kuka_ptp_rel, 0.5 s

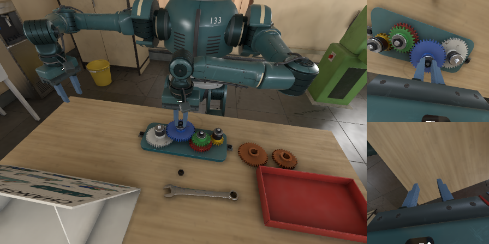R joints 84 85 -75 114 -87 99 -47, 365 -410 121, -1 0 -100, 97 -25 -1, 46. L joints 87 14 -86 101 -92 94 90, 392 -11 81, 0 0 -100, 6 -100 0, 16. Torso joints 357. Base. Camera 822 56 502, -71 -10 -69, -16 99 3

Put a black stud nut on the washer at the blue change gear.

L: PTP_REL {A1 0.25, A2 -0.25, A3 -0.31, A4 -0.39, A5 0.60, A6 -0.43, A7 -59.91}
L: GRIP(9.0)
